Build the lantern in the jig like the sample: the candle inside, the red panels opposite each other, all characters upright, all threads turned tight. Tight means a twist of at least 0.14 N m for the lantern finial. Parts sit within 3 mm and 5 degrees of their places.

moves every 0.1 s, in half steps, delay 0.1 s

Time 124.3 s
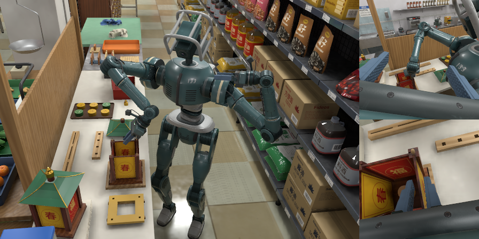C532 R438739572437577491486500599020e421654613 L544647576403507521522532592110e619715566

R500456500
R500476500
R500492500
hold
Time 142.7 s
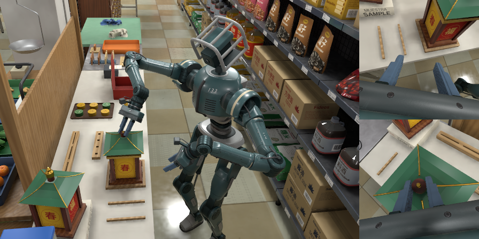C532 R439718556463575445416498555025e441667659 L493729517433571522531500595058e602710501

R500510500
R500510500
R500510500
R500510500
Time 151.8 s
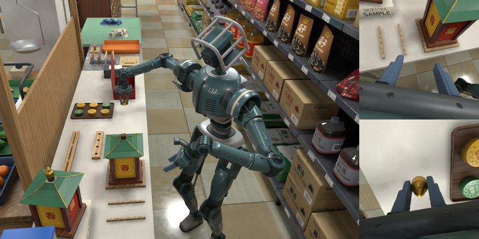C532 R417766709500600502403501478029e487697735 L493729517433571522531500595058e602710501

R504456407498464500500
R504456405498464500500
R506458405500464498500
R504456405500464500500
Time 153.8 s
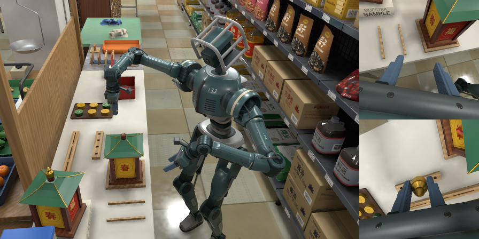C532 R423719605501600502504502400029e442668680 L493729517433571521531500595058e602710501

R526476405498464502500
R531480404500464500500
R535484405500464500500
R539488406500464500500
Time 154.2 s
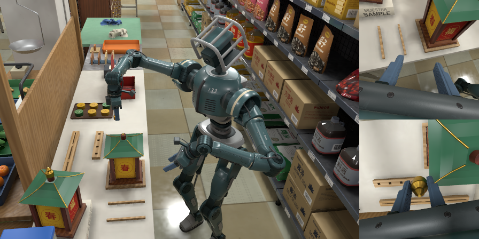C532 R429714584500600502532501405029e441664660 L493729517433571521531500595058e602710501

R538490408498464500500
R537492412498468502500
R534494419500470502500
R523504445500480500500e523498445
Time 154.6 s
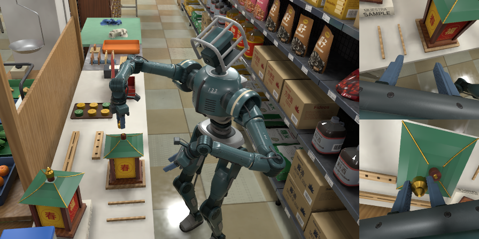C532 R438712564500600501555501417029e445664640 L493729517433571521531500595058e602710501

R512516472500490500500
R504514491
hold
R500500502498500500500
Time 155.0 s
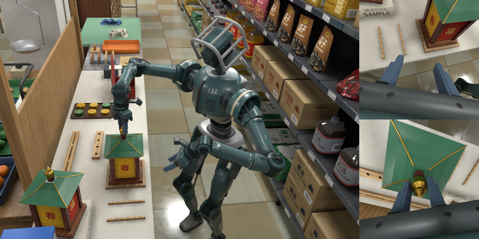C532 R441715558500600502562501421029e449664632 L493729517433571522531500595058e602710501

hold
R500500502500500500500
R500500500
hold
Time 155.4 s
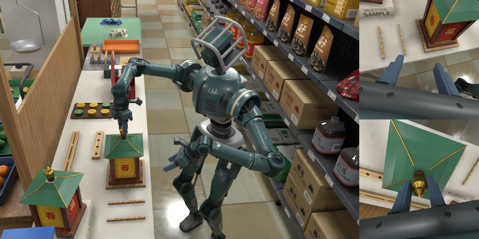C532 R441715558500600501562501421029e448665633 L493729517433571522531500595058e602710501

R500502500
R502506500
R502510500
R500510500
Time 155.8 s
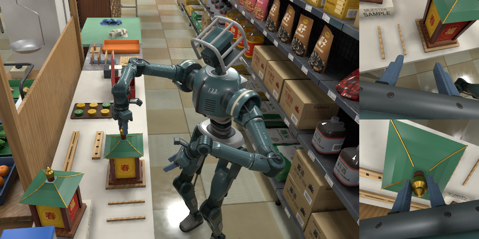C532 R441716558500600501562501421029e448665633 L493729517433571522531500595058e602710501

R500510500
R500512500
R500500500
hold
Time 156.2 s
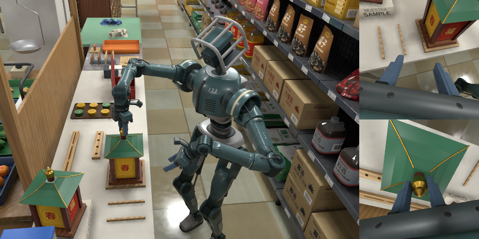C532 R441717558500600501562501421029e448666633 L493729517433571522531500595058e602710501

hold
hold
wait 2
R500502500500516500500
R500504500500530500500
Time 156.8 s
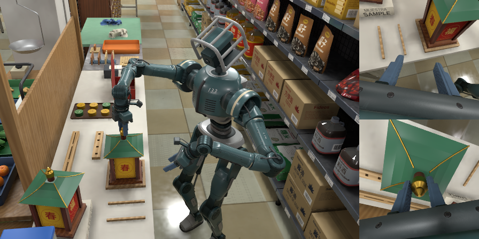C532 R441717558500600501562501421029e448666633 L493729517433571522531500595058e602710501

R500504500500536500500
R500504500500538500500
R500504500500538500500
R500504500500536500500
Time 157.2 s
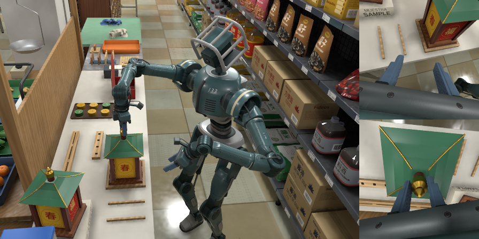C532 R441717558500600501540501408029e448665633 L493729517433571522531500595058e602710501

R500504500500536500500
R500504500500538500500
R500504500500538500500
R500504500500538500500
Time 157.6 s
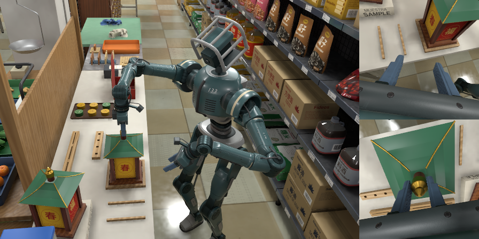C532 R441717558500600501513501401029e448665633 L493729517433571522531500595058e602710501

R500504500500538500500
R500504500500536500500
R500504500500536500500
R500504500500538500500
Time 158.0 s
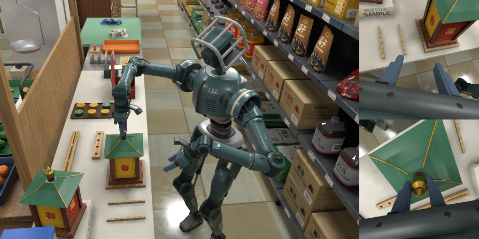C532 R441717558499600501486501401029e448664633 L493729517433571522531500595058e602710501

R500504500500538500500
R500504500500538500500e502494498
R500504500500538500500
R500504500500538500500
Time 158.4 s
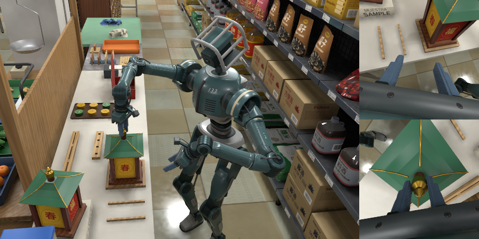C532 R441717558499600501459500409029e449663633 L493729517433571522531500595058e602710501

R500504500500536500500
R500504500500536500500
R500504500500538500500
R500504500500538500500
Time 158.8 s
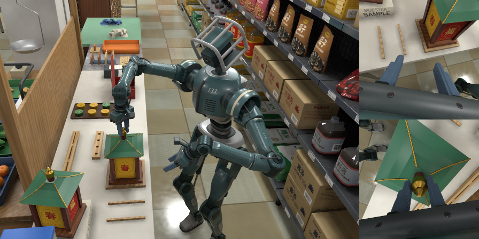C532 R441717558499600501435500424029e449662632 L493729517433571522531500595058e602710501

R500504500500536500500
R500504500500536500500
R500504500500538500500e504490501
R500504500500538500500
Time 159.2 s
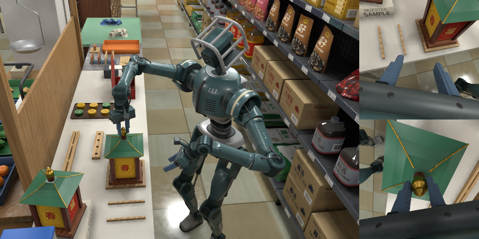C532 R441717557499600501417500444029e450662632 L493729517433571522531500595058e602710501

R500504500500538500500
R500504500500536500500
R500504500500536500500
R500504500500538500500
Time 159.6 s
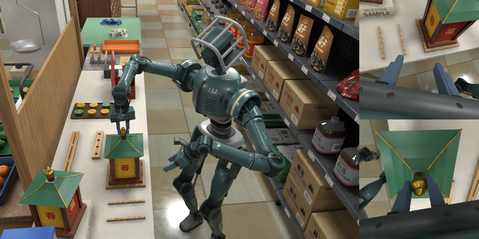C532 R441717557499600501405500470029e450660632 L493729517433571522531500595058e602710501

R500504500500538500500
R500504500500536500500
R500504500500536500500
R500504500500538500500
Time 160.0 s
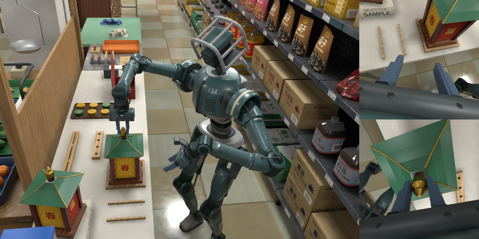C532 R441717557499600501400499497029e451659632 L493729517433571522531500595058e602710501

R500504500500538500500
R500504500500536500500
R500504500500536500500
R500504500500538500500
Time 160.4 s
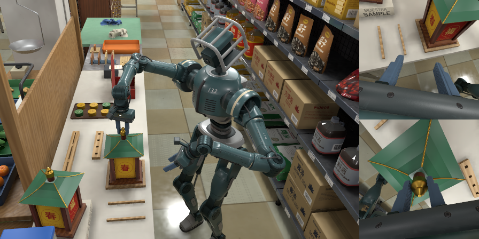C532 R440717557499600501403499525029e451658632 L493729517433571522531500595058e602710501

R500504500500538500500
R500504500500538500500
R500504500500536500500e506490501
R500504500500536500500
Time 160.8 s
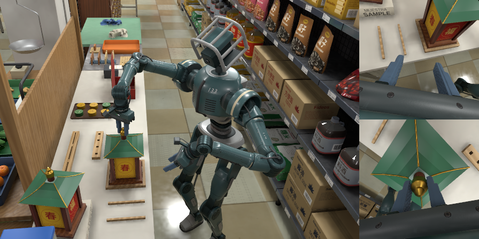C532 R440717557499600501414499551029e452658632 L493729517433571522531500595058e602710501

R500504500500538500500
R500504500500538500500
R502504500500536500500
R502502500500536500500
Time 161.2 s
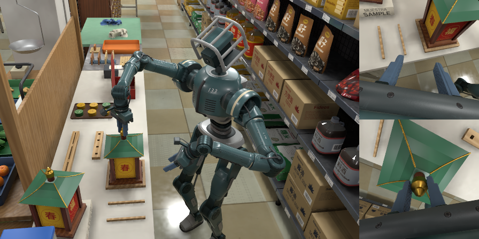C532 R440717557499600501431499573029e453656631 L493729517433571522531500595058e602710501

R500504500500538500500
R500504500500538500500
R500502500500536500500
R502502500500536500500
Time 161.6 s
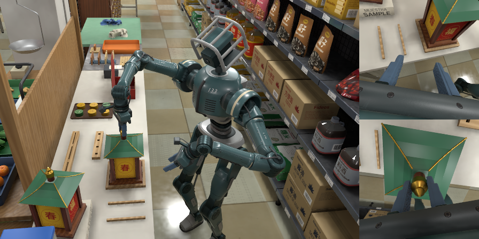C532 R440717558499600501454499589029e453655631 L493729517433571522531500595058e602710501

R502502500500536500500
R500502500500536500500
R500502500500538500500
R500502500500538500500
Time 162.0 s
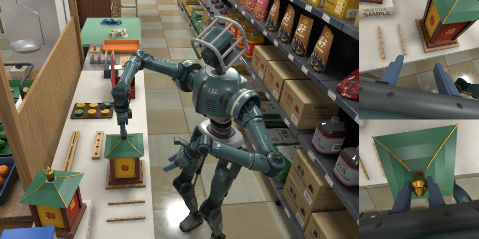C532 R440717558499600501480499598029e454654631 L493729517433571522531500595058e602710501

R500502500500536500500
R500502500500536500500
R500502500500536500500
R502502500500536500500
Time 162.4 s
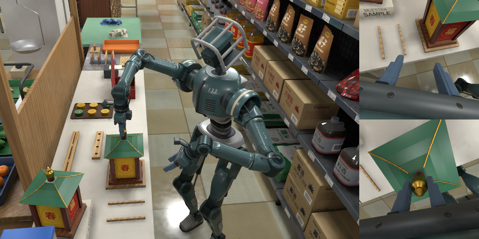C532 R440717558499600501508499600029e455653631 L493729517433571522531500595058e602710501

R502502500500536500500e507490497
R500502500500536500500
R500502500500536500500
R500502500500536500500
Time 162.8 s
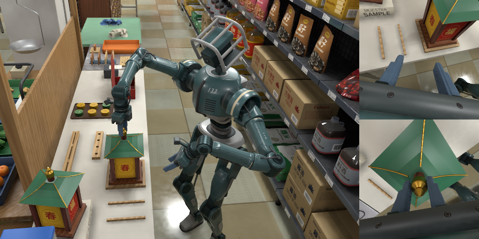C532 R440717558499600501535499594029e456651631 L493729517433571522531500595058e602710501

R502502500500536500500
R502502500500536500500
R500502500500536500500e495506503
R500502500500536500500
